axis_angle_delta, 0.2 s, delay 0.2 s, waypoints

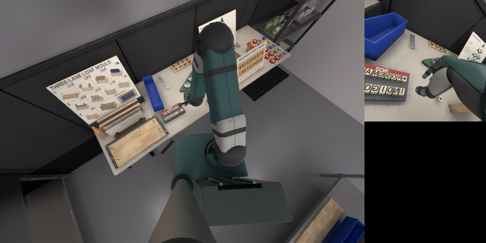R 473 125 100, -1 13 -99, 100 7 0, 16, tips 15 25 124, 16 69 125, 6 43 74. Base. Head -3 68. Camera -3 170 893, 37 -2 -93, -5 -100 0

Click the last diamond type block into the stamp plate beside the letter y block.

position: 4.2 -11.4 -2.3; rotation: -0.07 0.00 -1.00 14.2; gripper: 1.6; thumb: 0.0 -0.1 0.0; index: 0.0 0.0 0.0; middle: 0.0 0.0 0.0
base: 0.0 0.0 0.0
